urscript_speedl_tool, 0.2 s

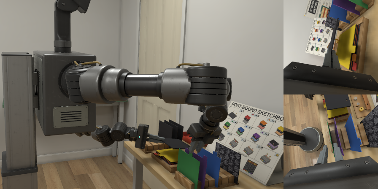R 215 386 1056, -21 87 45, 92 2 40, 20. L 111 450 1335, 98 14 -11, -15 99 -7, 3. Base. Camera 544, 1 17 99, 100 -3 0

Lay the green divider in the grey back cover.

speedl(in_tool([-0.019, 0.002, 0.031, 0.00, 0.00, 0.00]), a=5) # right
rq_move(209) # right
speedl(in_tool([0.003, 0.004, -0.004, 0.05, 0.00, 0.03]), a=5) # left
rq_move(255) # left
set_base([0.000, 0.000, 0.00])
